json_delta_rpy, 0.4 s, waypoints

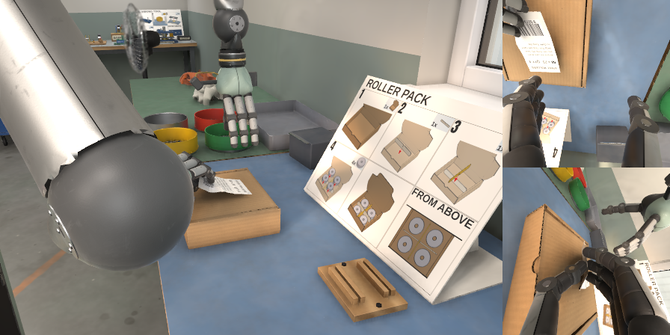R 346 -2 900, 66 72 -24, 39 -5 92, 0, tips 0 -7 144, 23 4 145, 0 6 147, -23 3 147. L 457 118 947, 0 -6 -100, 0 100 -6, 126, tips 0 76 145, 23 -74 146, 0 -74 146, -23 -74 147. Base. Camera 224 -747 1234, 27 88 -39, 95 -30 -1

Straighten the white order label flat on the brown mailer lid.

{"right": {"position": {"x": 1.2, "y": -0.5, "z": -0.8}, "rotation": {"roll": 0.0, "pitch": 0.1, "yaw": -1.5}, "thumb": {"thumb_x": 0.0, "thumb_y": 6.0, "thumb_z": -2.6}, "index": {"index_x": 0.0, "index_y": 0.8, "index_z": 0.2}, "middle": {"middle_x": 0.0, "middle_y": -9.9, "middle_z": -4.9}, "ring": {"ring_x": 0.0, "ring_y": -0.4, "ring_z": -0.1}}, "left": {"position": {"x": 0.1, "y": -0.1, "z": 0.0}, "thumb": {"thumb_x": 0.0, "thumb_y": -0.4, "thumb_z": 0.1}, "index": {"index_x": 0.0, "index_y": 0.9, "index_z": 0.1}, "middle": {"middle_x": 0.0, "middle_y": -0.4, "middle_z": -0.2}, "ring": {"ring_x": 0.0, "ring_y": 0.7, "ring_z": 0.2}}}
